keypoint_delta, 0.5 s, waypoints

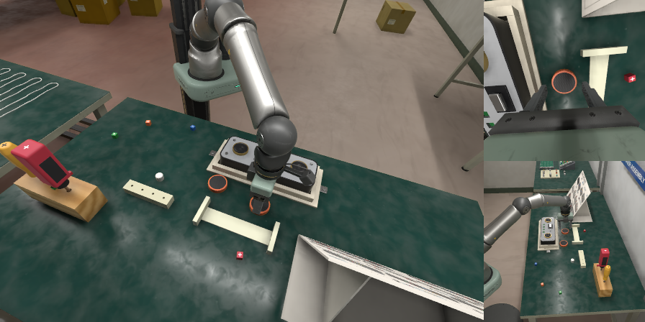R 86 510 314, 0 100 -1, -35 0 -94, 69. Base. Camera 550, 5 76 65, 100 -6 0

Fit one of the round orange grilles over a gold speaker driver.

R501530499502499507497499494 B500500500
